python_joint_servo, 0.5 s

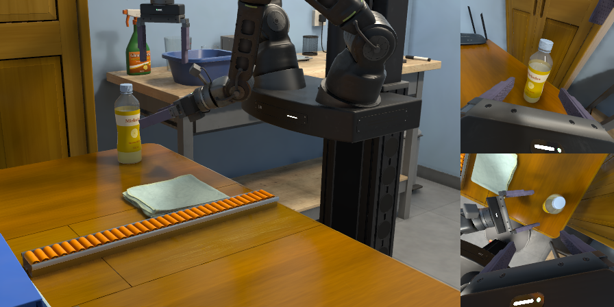R joints 8 -6 11 123 -21 66 153, 382 -246 281, 1 0 -100, 63 -77 0, 110. L joints -31 54 2 130 -12 -55 -18, 442 -200 131, 55 -74 -39, -80 -60 0, 110. Torso joints 567. Camera 1151 1151 506, -55 -78 -30, -82 58 0
right.servo_j([0.138, -0.108, 0.189, 2.138, -0.362, 1.145, 2.662])
right.gripper.move(0.110)
left.servo_j([-0.533, 0.938, 0.032, 2.275, -0.209, -0.965, -0.311])
left.gripper.move(0.110)
torso.move(0.567)

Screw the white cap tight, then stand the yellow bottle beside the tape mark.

right.servo_j([0.137, -0.106, 0.189, 2.137, -0.362, 1.148, 2.662])
left.servo_j([-0.523, 0.893, 0.028, 2.340, -0.221, -0.986, -0.313])
